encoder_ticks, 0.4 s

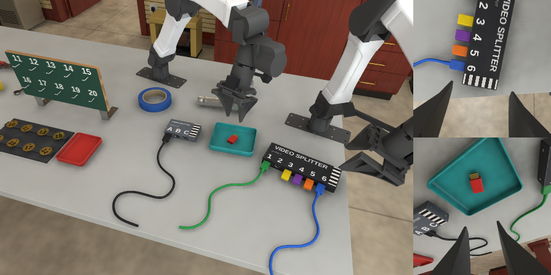R joints 68 33 66 75 114 76, 252 87 903, 42 -6 -91, 16 99 1, 39. L joints -42 7 107 81 75 44, 266 386 908, -1 -35 -94, -100 4 0, 75. Camera 853 299 1419, -65 -32 -69, -47 88 2
2819,2422,2795,2902,3349,2908,39,1575,2123,3267,2965,2907,2553,75

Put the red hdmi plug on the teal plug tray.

done
